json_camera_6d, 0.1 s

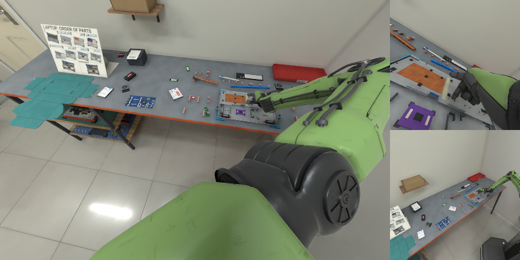R 341 -154 798, 0 32 95, 29 -91 31, 0, tips 52 86 91, 16 56 127, 6 43 75, -10 40 67. Base. Camera 641, 0 -52 -86
{"arm": {"position": [0.341, -0.154, 0.798], "rotation": [-0.956, -0.279, 0.095, 0.294, -0.905, 0.306], "gripper": 0.000, "thumb": [0.052, 0.086, 0.091], "index": [0.016, 0.056, 0.127], "middle": [0.006, 0.043, 0.075], "ring": [-0.010, 0.040, 0.067]}, "base": [0.000, 0.000, 0.000]}

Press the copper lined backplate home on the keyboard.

{"arm": {"position": [0.341, -0.158, 0.799], "rotation": [-0.958, -0.271, 0.093, 0.286, -0.905, 0.316], "gripper": 0.000, "thumb": [0.026, 0.045, 0.081], "index": [0.015, 0.049, 0.125], "middle": [0.006, 0.043, 0.074], "ring": [-0.010, 0.040, 0.066]}, "base": [0.000, 0.000, 0.000]}
